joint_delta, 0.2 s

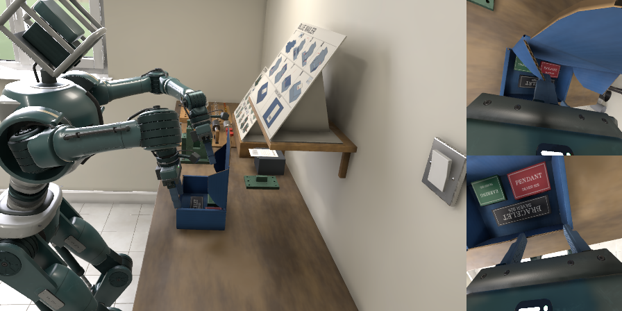R joints 107 20 -115 119 -98 69 -74, 381 -48 882, 22 -3 -97, -11 -99 0, 74. L joints 95 37 -92 106 -94 63 -112, 495 51 964, 28 -38 -88, -9 -92 37, 0. Torso joints 348. Base. Camera 360 -1093 1487, 16 90 -40, 99 -15 7

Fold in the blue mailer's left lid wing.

R490497494496495493499501 L602407507420569655485500 B500500500
